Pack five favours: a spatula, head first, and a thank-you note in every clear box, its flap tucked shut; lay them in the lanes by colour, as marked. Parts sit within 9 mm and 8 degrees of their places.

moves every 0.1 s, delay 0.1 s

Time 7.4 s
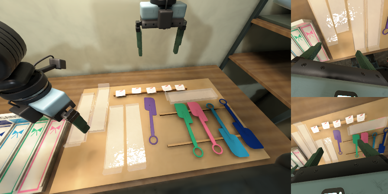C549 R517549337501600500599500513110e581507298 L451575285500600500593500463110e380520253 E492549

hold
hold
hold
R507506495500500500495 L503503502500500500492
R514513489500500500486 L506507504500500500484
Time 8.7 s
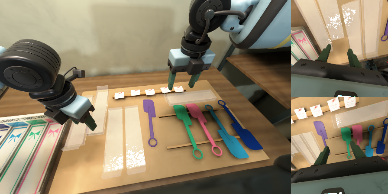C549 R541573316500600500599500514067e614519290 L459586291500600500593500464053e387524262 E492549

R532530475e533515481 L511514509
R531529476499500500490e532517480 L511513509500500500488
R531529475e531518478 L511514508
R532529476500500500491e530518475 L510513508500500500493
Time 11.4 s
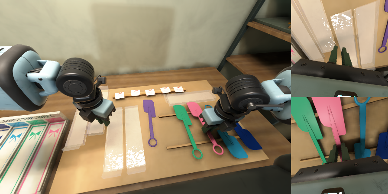C549 R567605294500600500599500515013e640538270 L468597298500600500593500463014e396529272 E492549

R460486502500519499500
R452495502500522500500
R451499501500522501500 L500500500
R455500501500521501500
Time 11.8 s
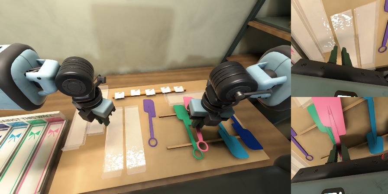C549 R552598295501600499599499489013e627530284 L468596298500600500593500463014e396528271 E492549

R464500502500517501500e466493522
R474500501500512501500 Le501497500
R487500500
R496501500500502500500
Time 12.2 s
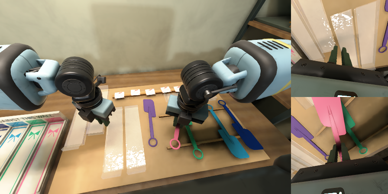C549 R536598296501600499594499465013e612527294 L468597298500600500593500463014e396528271 E492549

hold
hold
B499500501
B495498508
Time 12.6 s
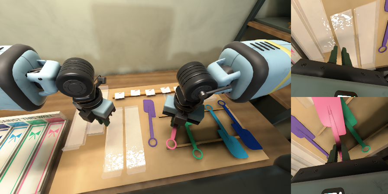C549 R535598296501600499593499463013e610527295 L468597298500600500593500463014e396528271 E492549

B486495520
R501499499 B476490536
B467486549
B460483560
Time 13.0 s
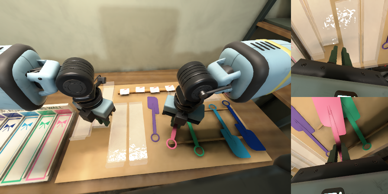C549 R535598296501600499593499463013e612527294 L468597298500600499593500463014e397528275 E492549

B455480568
B452478573
B450478574
B452479571
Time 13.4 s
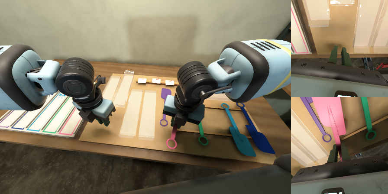C549 R535598296501600499593499463013e612527295 L468597298500600500593500463014e397528277 E492549

B457481566
B463484558
B469487547
B478491534
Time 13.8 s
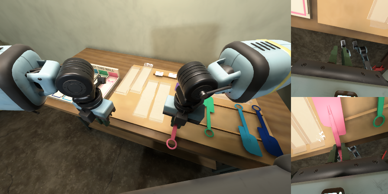C549 R535598296501600499593499463013e610527295 L468597298500600500593500463014e396528272 E492549

B488495519
hold
hold
hold
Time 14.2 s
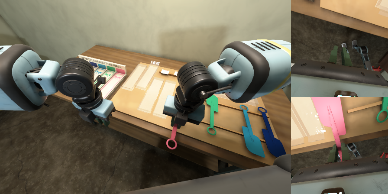C549 R535598296501600499593499463013e610527295 L468597298500600500593500463014e396528271 E492549

hold
hold
hold
hold
R490501492
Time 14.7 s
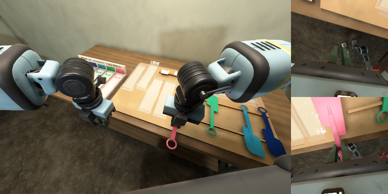C549 R535598296501600499593499463013e610527295 L468597298500600500593500463014e396528271 E492549

R480502483
R469502474
R462503469
R458504465e446495516
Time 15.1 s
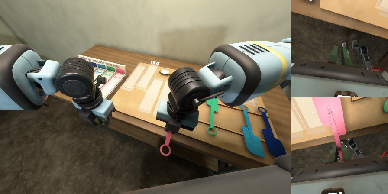C549 R528599289501600499593499463013e602527299 L468597298500600500593500463014e396528271 E492549

R459505465
R465512471500499501500
R473520479
R488522495
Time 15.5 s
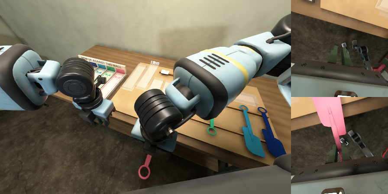C549 R511602276501600500593499464013e579527305 L468597298500600500593500463014e396528272 E492549

R501518512
R510511525
R513504532e523499498
R514501537
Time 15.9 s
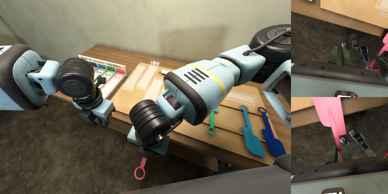C549 R509609279500600499593499464013e578532306 L468597298500600500593500463014e396528271 E492549

R515501539
R514501534
R511501526
R506502516502500499500
